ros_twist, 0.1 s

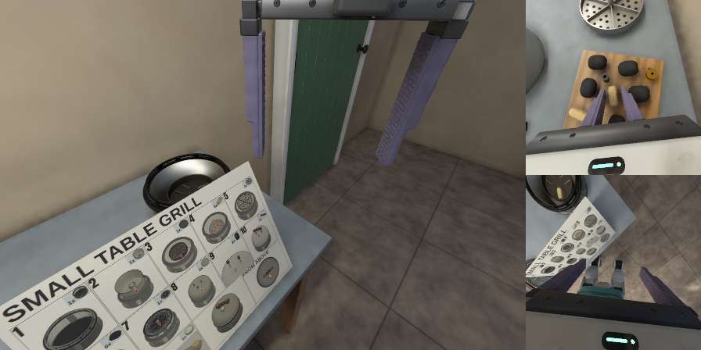R 371 -35 419, 0 0 -100, 0 -100 0, 128. L 92 830 31, -38 28 -88, 58 81 0, 36. Base. Camera 155 9 551, 77 8 -63, 10 -99 0

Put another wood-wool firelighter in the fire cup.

right_twist: {linear: {x: 0.000, y: 0.000, z: 0.000}, angular: {x: 0.00, y: 0.00, z: 0.00}}
right_gripper: {position: 0.128}
left_twist: {linear: {x: 0.000, y: 0.000, z: 0.000}, angular: {x: 0.00, y: 0.00, z: 0.00}}
left_gripper: {position: 0.019}
cmd_vel: {linear: {x: 0.000, y: 0.000}, angular: {z: 0.00}}
